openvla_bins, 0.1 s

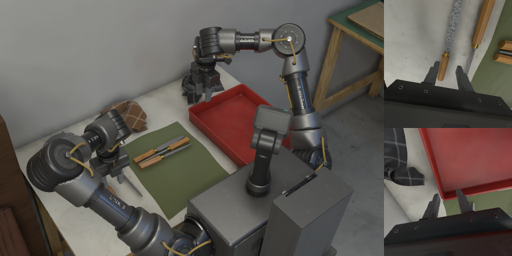R 42 -120 1706, -4 72 69, 60 57 -56, 40. L -251 173 1488, -3 72 69, 84 -36 41, 40. Base. Camera 1212, 3 -72 -69

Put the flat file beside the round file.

128 128 128 128 128 128 93 127 134 132 128 128 128 93 128 128 128
